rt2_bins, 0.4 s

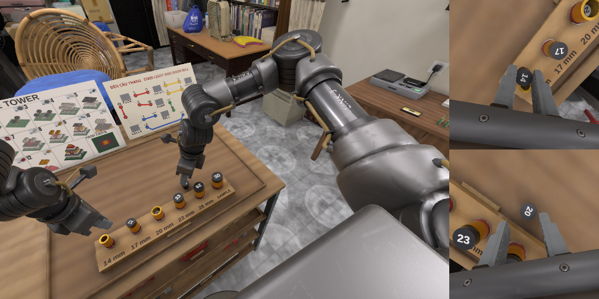R 519 -95 93, 16 23 -96, 81 -58 -1, 40. L 454 151 121, 11 -18 -98, -85 -52 -1, 20. Base. Camera 122 -38 598, 63 -33 -71, -46 -89 0

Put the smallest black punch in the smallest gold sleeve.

0 134 131 117 118 134 119 163 117 136 125 128 128 126 254 128 128 128
